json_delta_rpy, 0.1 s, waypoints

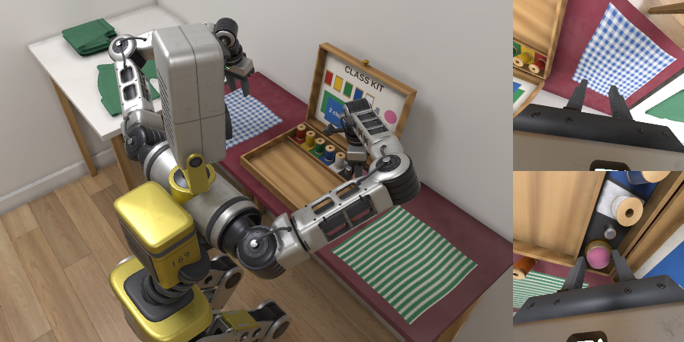R 499 -128 43, 9 -15 -98, 85 53 -1, 47. L 406 286 162, 19 5 -98, -24 97 0, 40. Base. Camera -286 -614 934, 45 55 -70, 75 -66 -3

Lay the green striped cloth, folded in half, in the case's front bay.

{"right": {"position": {"x": -12.2, "y": 1.3, "z": 55.8}, "rotation": {"roll": 0.0, "pitch": -0.1, "yaw": 0.0}}, "left": {"position": {"x": -0.1, "y": 0.0, "z": 0.1}}}
